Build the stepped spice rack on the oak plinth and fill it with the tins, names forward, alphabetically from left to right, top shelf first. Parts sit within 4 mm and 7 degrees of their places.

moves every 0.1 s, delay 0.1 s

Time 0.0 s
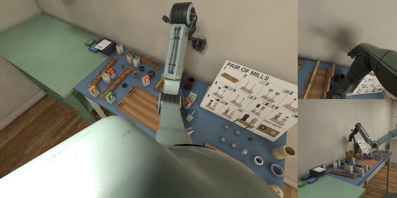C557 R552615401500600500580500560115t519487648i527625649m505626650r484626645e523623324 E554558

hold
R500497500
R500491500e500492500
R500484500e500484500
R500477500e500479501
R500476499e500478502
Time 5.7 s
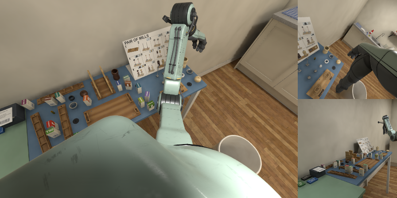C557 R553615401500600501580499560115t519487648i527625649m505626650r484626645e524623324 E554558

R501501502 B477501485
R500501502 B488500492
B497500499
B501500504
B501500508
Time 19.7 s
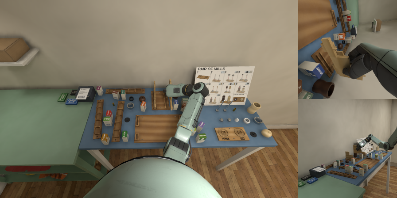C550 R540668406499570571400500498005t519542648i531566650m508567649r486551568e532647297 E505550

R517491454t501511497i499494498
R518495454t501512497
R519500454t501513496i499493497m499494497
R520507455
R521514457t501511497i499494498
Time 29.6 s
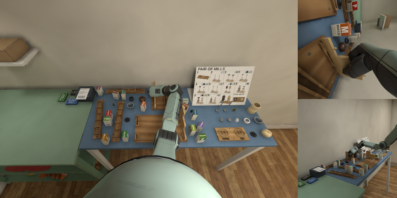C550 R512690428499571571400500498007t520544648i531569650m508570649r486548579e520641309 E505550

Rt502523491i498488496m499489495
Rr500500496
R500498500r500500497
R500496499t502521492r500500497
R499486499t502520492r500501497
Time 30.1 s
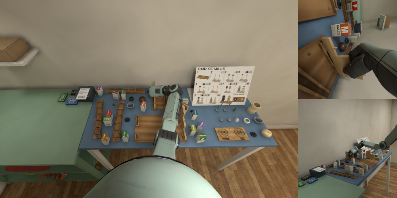C550 R511689428499571571400500498005t520545648i531568650m508569649r486548574e520642309 E505550

R499475497
R495471487t502519493i498490496m500491496r500501497
R492472477
R489474470500500499500t502518493r500501497
R485477465
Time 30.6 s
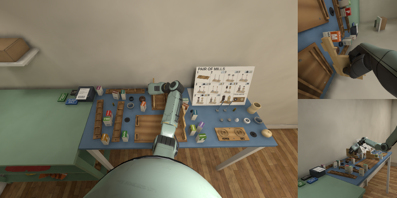C550 R509676421499571571400501498005t520545648i531568649m508569649r486550570e519646304 E505550

R483481461t502518494i498491497r500501498
R481483457r500501499
R478485455499499500500
R477489454
R476493453t501517494m499492497
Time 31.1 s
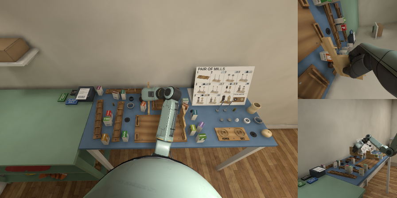C550 R498666395500571571400502498005t520545648i531569650m509569649r486551567e512658283 E505550

R474498454
R474503455t501516495i499491497
R474510456500499501500t501515495i499492497
R475519460m499493497
R479531469500500501500t501514495i498493497
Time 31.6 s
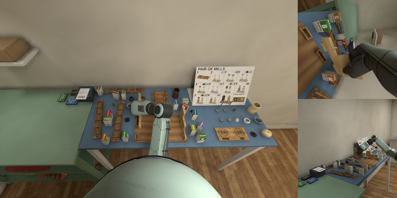C550 R485668372499571571400501497005t520545648i531568650m508569650r486551567e506664264 E505550

R486538479
R494534490t501513496m500494497
R498524497t501514495m500493496
R500512500
R500502500500500501500t501515494i499492497
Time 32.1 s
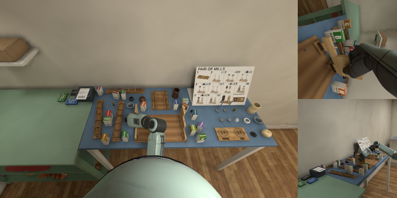C550 R480684365499571571400501498005t520545648i530569649m508569649r486551567e503665247 E505550

R500499500t501517494i499491497m499492497
Rt502518494i498490497
Rt502520493m499491496
Rt502519493i498490496
Rt501517494
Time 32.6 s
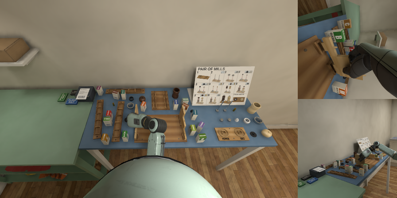C550 R480684365498571571400500498005t520545648i530569650m507569649r486551567e503665247 E505550

Rt501516494i499491496m500492496
hold
hold
R501502500499498501500
R502504501499496502500t502518493i498491497
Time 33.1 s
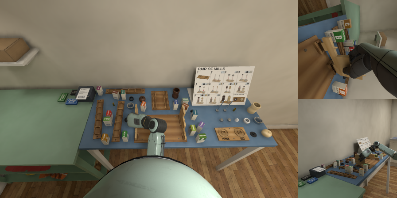C550 R480685365497571570400499497005t520545648i531568649m508569649r486551567e503665248 E505550

R502504501
R501504500
R500504499
R500504499
R500504500
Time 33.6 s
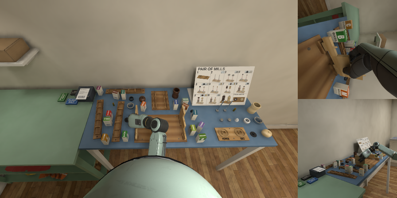C550 R481687365495571570400498494005t520545648i531569650m508569649r486551567e503665248 E505550

R500505500
R500505500
R500504500
R500503500
R500502500
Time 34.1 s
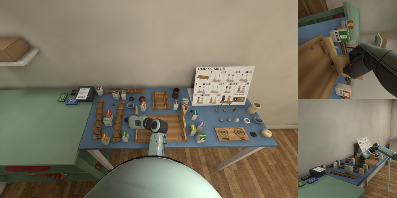C550 R481689365495571570400498494005t520545648i531569650m508569649r486551567e503665248 E505550

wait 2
Rt501510497i499495498m500495498
Rt501500500i500500501m500499500
Rt500499500i500501500m500501500
hold
Rt500500499i500501499m500501499
Rt500499500i500501500m500501500
Rt500495500i500505500m500505500r500500501
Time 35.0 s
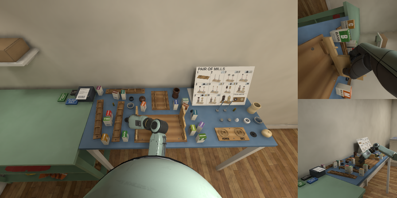C550 R481690365495571570400498494009t519542648i531570650m508570649r486551567e503665247 E505550

Rt500490500i500509500m500509500r500498506
Rt500488500i500511500m500512500r500499506
Rt500488501i500512501m500512501r500499506
Rt500489501i500511501m500511501r500499506
Rt500489500i500511500m500511500r500499505
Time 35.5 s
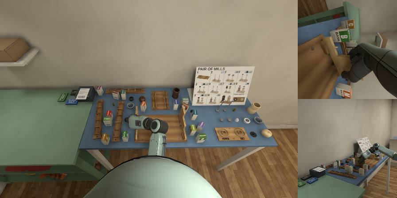C550 R481690365495571570400498494040t519527649i531586650m508586650r486549575e503665247 E505550

Rt500490500i500510500m500510500r500499504
hold
Ri500503500
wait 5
R500499500
hold
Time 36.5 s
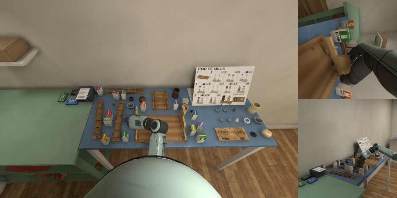C550 R481690365495571570400498494060t519517649i531595650m508596650r486548579e503665247 E505550

R500499500
R500499500
R500491500
R500478500
R500466500
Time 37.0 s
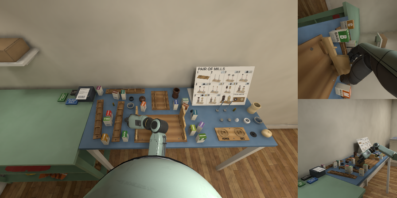C550 R481686365495571570400498494060t519517649i531595650m508596650r486548579e503665249 E505550

R500458500
R500461500
R500470501
R500482501
R500493500
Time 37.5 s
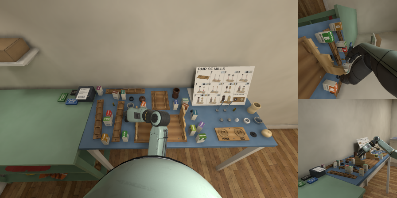C550 R481668365495571570400498494060t519517649i531595650m508596650r486548579e504665255 E505550

hold
hold
hold
Rt500499500i500502500m500499500
Rt500493501i498509501m499488496
Rt500482501i494517501m498466475
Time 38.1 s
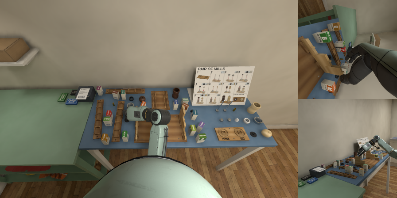C550 R481667365495571570400498494062t519515649i530599651m508593649r486548579e504665256 E505550

Rt500475499i493523499m499460453
Rt500478498i493519498m501474454
Ri494512497m502490470
Rm501499486
Rm500499493
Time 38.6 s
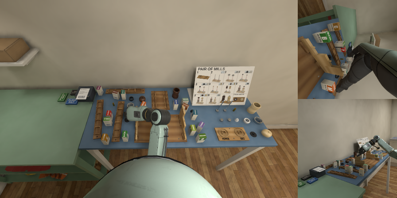C550 R481667365495571570400498494082t519488648i521624649m508553596r486548579e504665256 E505550

Rm500500496
hold
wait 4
R499499501499501500500t500503501i500497501
R497495506497504501500t500508501i500491502
R495491512495509502500t500511501i500488501
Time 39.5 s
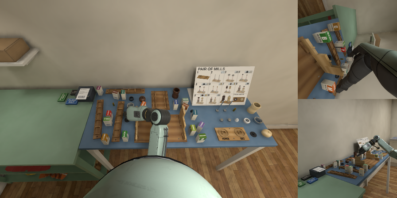C550 R481667365495572569400498495082t519488648i519624648m508553590r486548579e504665256 E505550

R494491517493513502500t500512500i500487500
R492492519492515503500t500511500i500489500
R490494522492516504500t500511500i500490500
R489495524493516504500t500511500
R488496526493516504500t500505500i500495500
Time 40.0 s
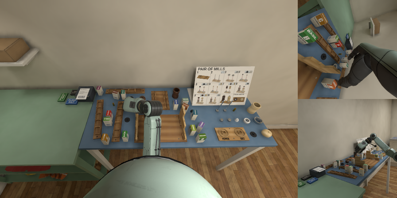C550 R477663374507581559402494520055t519505649i520605650m508553590r486548579e503663267 E505550

R487497529493516505500t500504500i500495500
R486498531493516505500t500503500
R486500532494516505500t500499500i500499500
R485501532494516506500t500507500i500493500m500500498r500500499
R485502532494516506500t500501500i500499500m500500499r500500501
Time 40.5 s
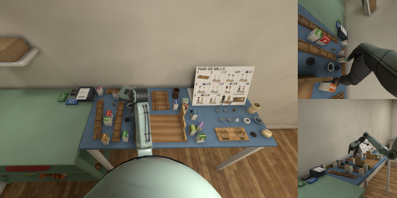C550 R469662391516590541416491553045t519512649i520598650m508553590r486548579e497657285 E505550

R485503533494517506500t500504500i500496500r500500501
R484505533495517506500t500499500i500503500r500500501
R484507533495516506500
R485508531495516506500
R485509529495516506500
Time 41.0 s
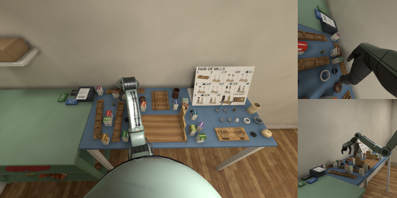C550 R460665409516596524438491578041t519515649i520597650m508553589r486548580e490649300 E505550

R486510527495516507500
R488510525496516507500
R489511523497516507500
R490512521497516507500
R491513518497516508500
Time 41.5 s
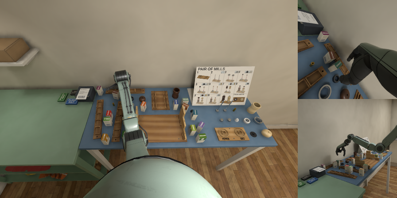C550 R452671422508599510467493594042t519515649i520598650m508553589r486548580e484639311 E505550

R492515515497516507500
R494517512498514506500
R497519507499508504500
R499519502500503502500
R500512500
